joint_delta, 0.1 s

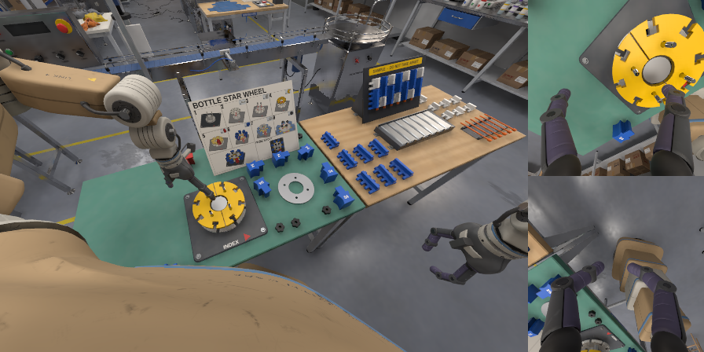R joints 106 59 -118 128 -74 -2 -32, 293 -350 153, 0 0 -100, -99 -15 0, 34, tips 0 -25 146, 0 25 146. L joints 101 55 -115 126 -73 -4 -111, 292 334 136, -2 0 -100, 0 -100 0, 126, tips 0 77 145, 0 -77 145. Torso joints 587. Base. Head 17 54. Camera 86 22 626, 55 17 -81, 30 -95 0

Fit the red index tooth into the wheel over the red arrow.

R499500499500501498500499t500500500i500500500 L502547511475487509657493t500494501i500512501 B500500500
